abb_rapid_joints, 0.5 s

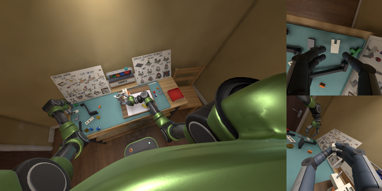R joints -7 2 78 75 -79 -44, 542 51 169, 54 83 16, 60 -51 62, 2, tips 0 -10 145, 12 9 147, -12 9 147. L joints 29 24 68 18 -57 152, 614 484 64, -2 -1 -100, 100 10 -2, 42, tips 0 30 146, 12 -29 147, -12 -29 147. Torso joints 762. Base. Camera 97 -20 891, 47 -17 -87, -33 -94 0
T_ROB_R: MoveAbsJ [-7.5,2.4,78.3,75.3,-78.8,-43.7], vmax, fine, tool0;
T_ROB_R: g_MoveTo 2.4;
T_ROB_R: Set_thumb [0.0,-10.3,144.9];
T_ROB_R: Set_index [11.5,9.3,146.5];
T_ROB_R: Set_middle [-11.5,9.3,146.6];
T_ROB_L: MoveAbsJ [28.9,24.0,67.9,17.7,-56.5,151.7], vmax, fine, tool0;
T_ROB_L: g_MoveTo 41.5;
T_ROB_L: Set_thumb [0.0,29.7,145.9];
T_ROB_L: Set_index [11.5,-29.1,146.5];
T_ROB_L: Set_middle [-11.5,-28.8,146.8];
Set_torso [761.9];
Set_base [0.0,0.0,0.0];

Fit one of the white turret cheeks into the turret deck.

T_ROB_R: MoveAbsJ [-3.8,14.4,75.3,48.3,-84.1,-83.7], vmax, fine, tool0;
T_ROB_R: g_MoveTo 0.0;
T_ROB_R: Set_thumb [0.0,4.5,137.9];
T_ROB_R: Set_index [11.5,-2.7,141.0];
T_ROB_R: Set_middle [-11.5,-3.7,140.8];
T_ROB_L: MoveAbsJ [28.9,24.1,66.4,17.5,-54.8,151.2], vmax, fine, tool0;
T_ROB_L: g_MoveTo 41.8;
T_ROB_L: Set_thumb [0.0,29.8,145.9];
T_ROB_L: Set_index [11.5,-29.5,146.5];
T_ROB_L: Set_middle [-11.5,-29.5,146.8];
Set_base [0.0,-0.1,0.0];
